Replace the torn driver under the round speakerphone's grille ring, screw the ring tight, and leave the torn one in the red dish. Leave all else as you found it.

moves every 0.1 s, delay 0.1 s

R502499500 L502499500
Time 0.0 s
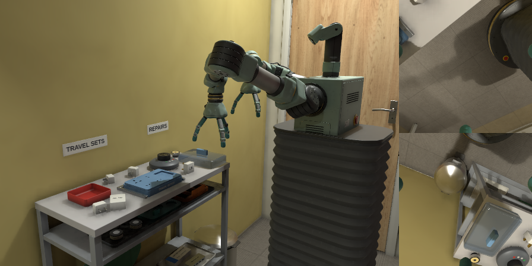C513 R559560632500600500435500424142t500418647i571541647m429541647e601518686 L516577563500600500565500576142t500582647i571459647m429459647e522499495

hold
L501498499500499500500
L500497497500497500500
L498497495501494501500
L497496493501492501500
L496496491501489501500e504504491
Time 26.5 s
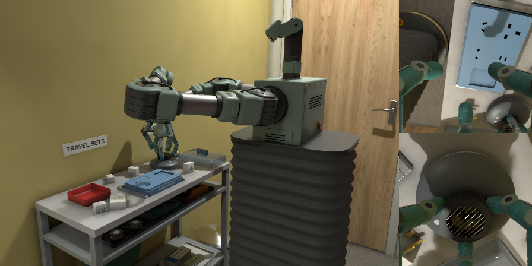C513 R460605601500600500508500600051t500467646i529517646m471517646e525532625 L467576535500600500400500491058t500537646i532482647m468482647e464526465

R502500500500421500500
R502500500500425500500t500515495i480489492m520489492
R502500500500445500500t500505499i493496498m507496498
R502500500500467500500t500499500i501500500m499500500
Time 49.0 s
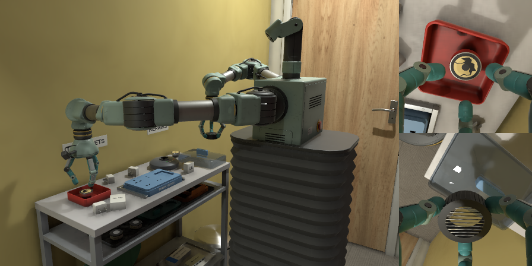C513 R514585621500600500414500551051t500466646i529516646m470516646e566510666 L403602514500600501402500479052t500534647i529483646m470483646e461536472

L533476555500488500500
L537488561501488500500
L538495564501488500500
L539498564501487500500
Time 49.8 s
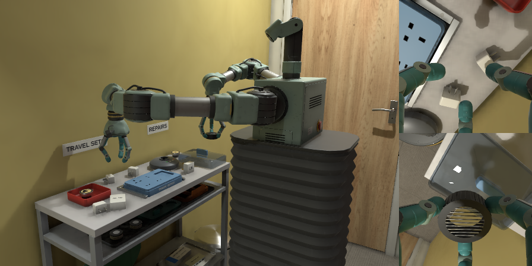C513 R514585621500600500414500551051t500466646i529516646m470516646e566510666 L422592548499600501411499454052t500534647i529483646m470483646e458532485

Rm524483488 L539498565501488501500
L539498565501487501500
L539499564501487501500
L539499564501487500500
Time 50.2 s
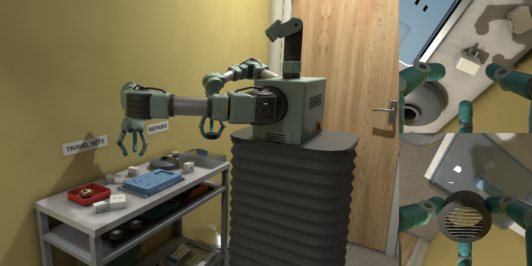C513 R514585621500600500414500551051t500466646i528516646m470516646e566510666 L434592571498600502419499441052t500534647i529483646m470483646e457534500

L539499564501488500500
L539498564501488500500
L539499564501488501500
L539499564501488501500
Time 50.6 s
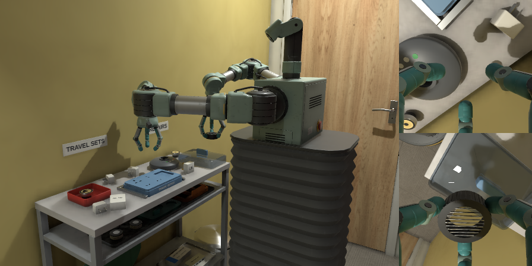C513 R514585621500600500414500551051t500466646i528516646m470516646e566510666 L445592591497600502427500431052t500534647i529483646m470483646e458535518

L539499564501488501500
L539499564501488500500
L539500564501487500500
L538502563501488500500
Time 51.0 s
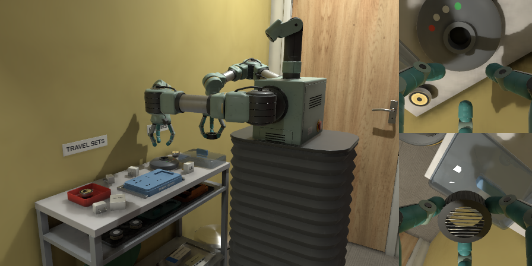C513 R514585621500600500414500551051t500466646i528516646m470516646e566510666 L457592611496600502437500422052t500534647i529483646m470483646e465535537

L537508561501490501500
L534514556501493501500
L528518545
L520518532
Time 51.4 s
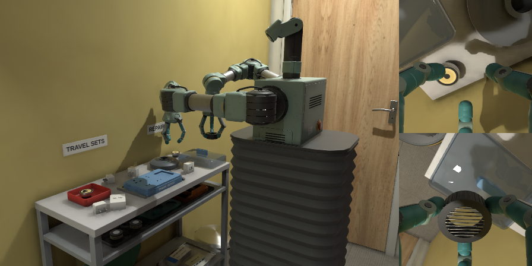C513 R514585621500600500414500551051t500466646i528516646m470516646e566510666 L466594629496600502445500416052t500534647i529483646m470483646e477537557

L512513517
L506507507
hold
hold
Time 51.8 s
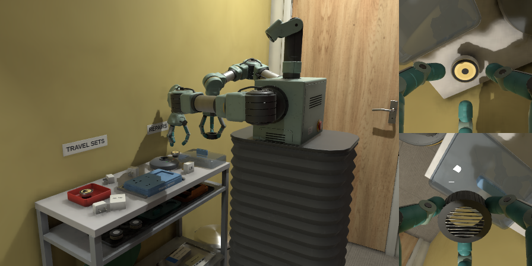C513 R514585621500600500414500551051t500466646i528516646m470516646e566510666 L471599637496600502446500416052t500534647i529483646m470483646e485539566

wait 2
L501498498
hold
L500498497
Rt499522492i477485490m525484488 L500498495
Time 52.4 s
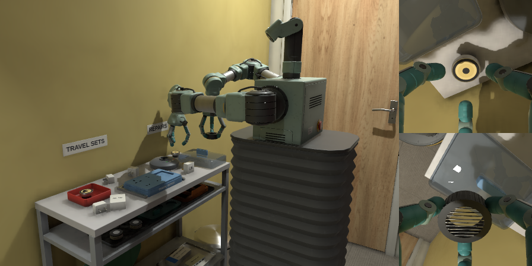C513 R514585621500600500414500551051t500466646i528516646m470516646e566510666 L471599638496600503446500416052t500534647i529483646m470483646e485540566

hold
L500498496
hold
hold
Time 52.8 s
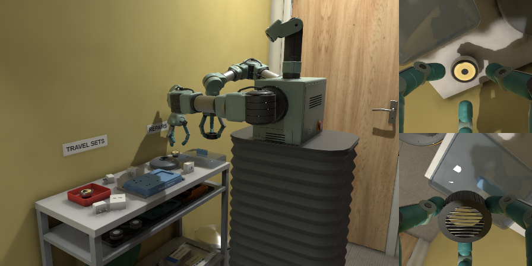C513 R514585621500600500414500551051t500466646i529516646m470516646e566510666 L471599637496600503446500416052t500534647i529483646m470483646e484540565

L498506501501497500500
L497514505501494500500
L496520506501493500500
L497522505500494500500
L498520502
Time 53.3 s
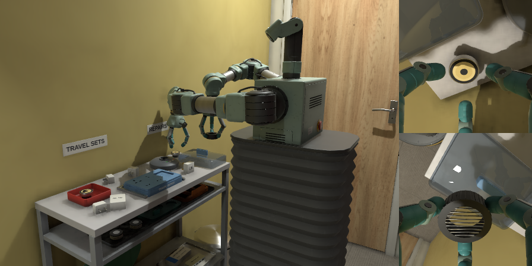C513 R514585621500600500414500551051t500466646i529516646m470516646e566510666 L470601638496600503449500414052t500534647i529483646m470483646e486542567

L500519500
L500518499
L501516498
L501511498
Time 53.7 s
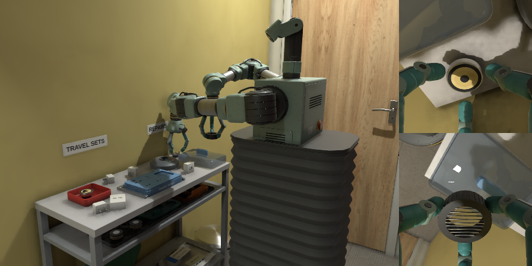C513 R514585621500600500414500551051t500466646i529516646m470516646e566510666 L469609640496600502453500412052t500534647i529483646m471483646e489545569

Lm499500500
hold
Lt500495500i497502500m503502500
Lt500494500i496502500m504502500
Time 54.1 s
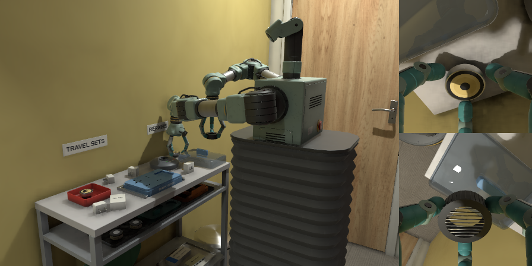C513 R514585621500600500414500551051t500466646i529516646m470516646e566510666 L469612640495600503453500412052t500534647i529483646m471483646e490547570

Lt500494500i496502500m504502500
L501498497t500496500i496502500m504502500
Lt500498500i499501500m501501500
Lt500488495i485509494m515508494
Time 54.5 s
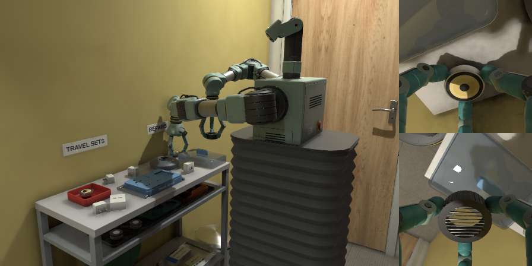C513 R514585621500600500414500551051t500466646i529516646m470516646e566510666 L469612640496600503453500412043t500528647i526484647m474485647e490547570

Lt500477489i473516485m527515485
Lt500476488i471517483m529516483
Lt500479490i473516485m525515486
Lt500481491i474516486m524514487
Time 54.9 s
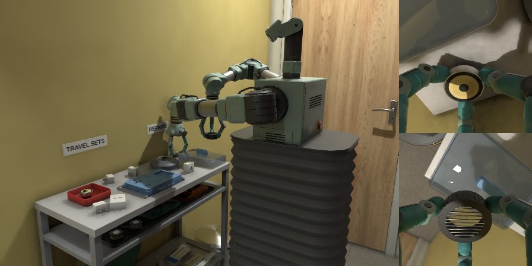C513 R514585621500600500414500551051t500466646i529516646m470516646e566510666 L469612640496600503453500412038t500525646i525485646m477486645e490547570

Li475516486
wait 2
Rt499521492i477486490m525484488 L501489497
L501478497
L501461497
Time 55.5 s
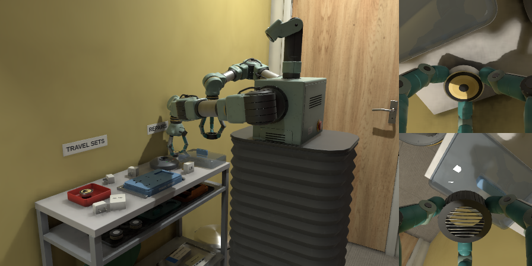C513 R514585621500600500414500551051t500466646i529516646m470516646e566510666 L469611640496600503453500412038t500526646i525485646m477486646e490547569

L500449495
L498443487
L495444475e474473476
L490457459
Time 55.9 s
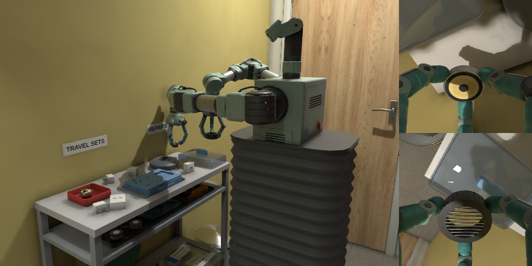C513 R514585621500600500414500551051t500466646i529516646m470516646e566510666 L469597638495600503453500412038t500526646i525485646m477486646e487539568

L486472446
L483487438
L483496434
L483503436
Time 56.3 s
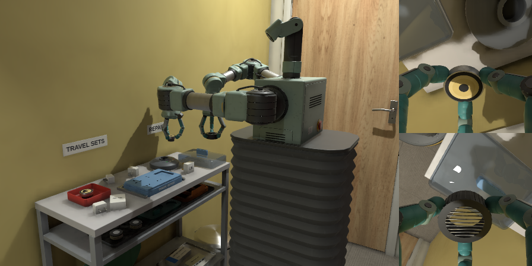C513 R514585621500600500414500551051t500466646i529516646m470516646e566510666 L465588626495600503453500412038t500526646i525485646m477486645e474535553

L485508440
L488511451
L491512463
L495508478
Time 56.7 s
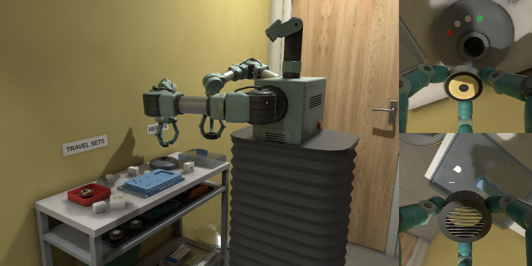C513 R514585621500600500414500551051t500466646i529516646m470516646e566510666 L461590607495600503453501412038t500526646i525485646m477486645e464537535

hold
L500500496
L501499498t500481492m524513488
hold
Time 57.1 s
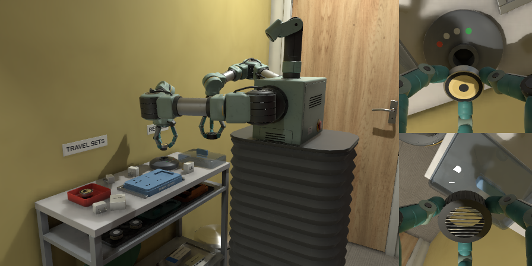C513 R514585621500600500414500551051t500466646i529516646m470516646e566510666 L459593602496600503453500412038t500526646i525485646m477486645e462539530

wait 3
L501499500
hold
hold
L501499500
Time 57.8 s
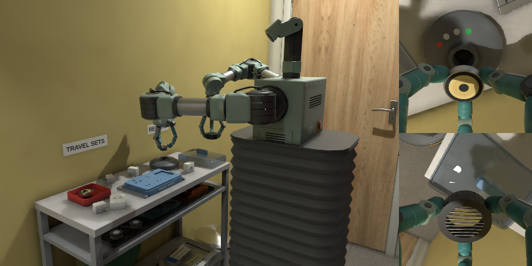C513 R514585621500600500414500551051t500466646i529516646m470516646e566510666 L459593602496600503453500412038t500526646i525485646m477486646e462539529

Lt500482492m523512488
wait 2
L502509498
L503519496
L503524495
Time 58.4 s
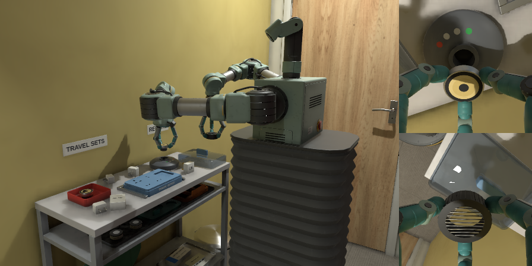C513 R514585621500600500414500551051t500466646i529516646m470516646e566510666 L459594602496600503453500412038t500526646i525485646m477486645e462539530

L502523495
L501518497
L501516498
L501514499
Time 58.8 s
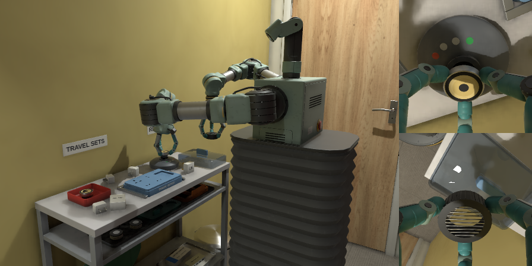C513 R514585621500600500414500551051t500466646i529516646m470516646e566510666 L460601601496600503453500412038t500526646i525485646m477486645e462544529

L501512499
L501510499t500481492i473515485m523513488
hold
hold
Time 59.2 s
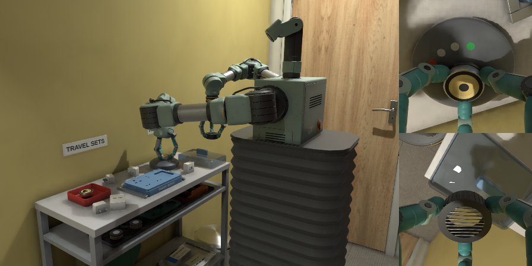C513 R514585621500600500414500551051t500466646i529516646m470516646e566510666 L460605601496600503453500412038t500526646i525486646m477486645e462547528

hold
Lt500490496i485508494m513507495
Lt500500499i500501500m501500500
Lt500502500i501500500m499499500
Lt500502500i502499500m498499500
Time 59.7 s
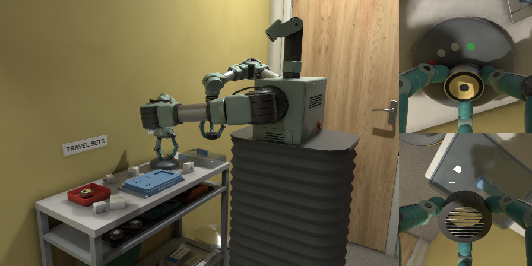C513 R514585621500600500414500551051t500466646i529516646m470516646e566510666 L460605601496600503453500412039t500527646i525486646m476486646e462547528

Lt500503500i503498500m498498500
Lt500506500i504497500m496497500
Lt500506500i504497500m495497500
Li502499500
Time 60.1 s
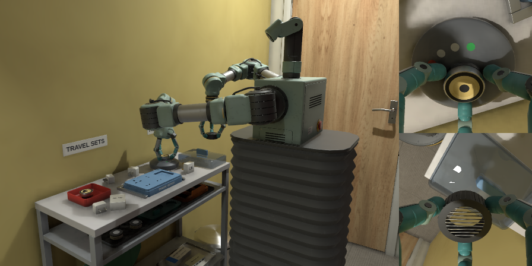C513 R514585621500600500414500551051t500466646i529516646m470516646e566510666 L460606601496600503453500412049t500533646i529483646m473483646e462547528

Lm498499501
hold
Rt499522491i477487490 Lt500500501
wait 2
Ri476486490m526483487
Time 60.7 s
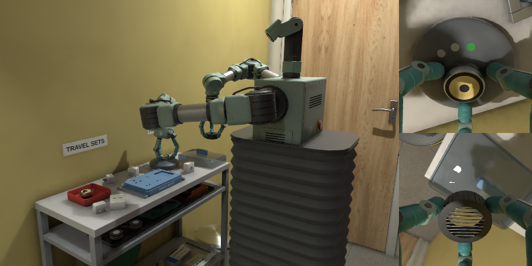C513 R514585621500600500414500551051t500467646i529516646m470517646e566510666 L460606601496600503453500412055t500535647i531482646m470482647e462547528

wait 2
Rt499523491i475485489m527482486 L501489499t500504500i503498501m496499500
R500499499 L500478498
R493499497 L499461494m497499500
R483499493t499522491i476485489m526483487 L498451487i501499500
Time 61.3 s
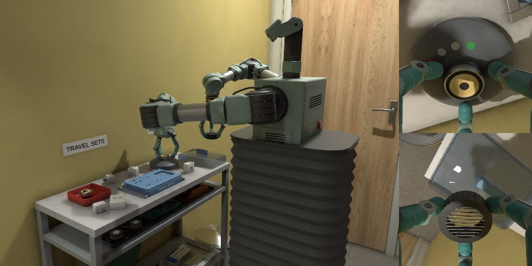C513 R514585621500600500414500551051t500467646i529516646m470517646e566510666 L460604601496600503453500412059t500538647i533481647m467481647e462546528

R468499488 L495450472
R455499483 L492457458
R445499480 L488468445
R439499477 L486477437
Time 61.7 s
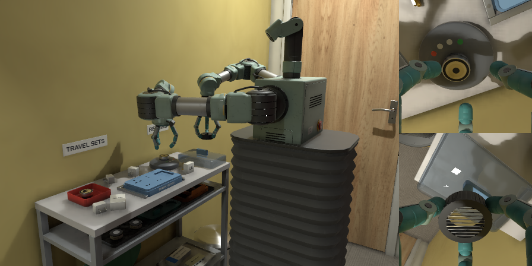C513 R506585619500600500414500551051t500467646i529516646m471517646e559511662 L458590594495600503453500412062t500539647i534480647m466481647e460537522

R437499477 L485483434
R436499477 L486486433
R436499478 L486487433
R437500478 L487486434
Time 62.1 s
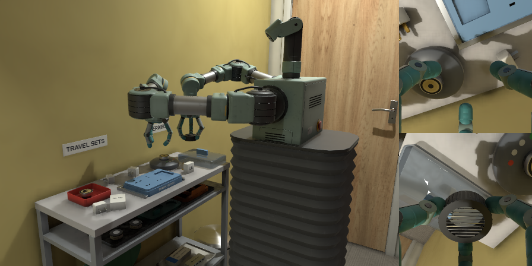C513 R490585612501600500414501551051t500467646i529516646m471517646e545512649 L454584577495600503453501412062t500539647i534480647m466481647e457533503

R441500479 L486486434
R447499481 L487487435
R459499485 L488487439
R471499490 L490489445
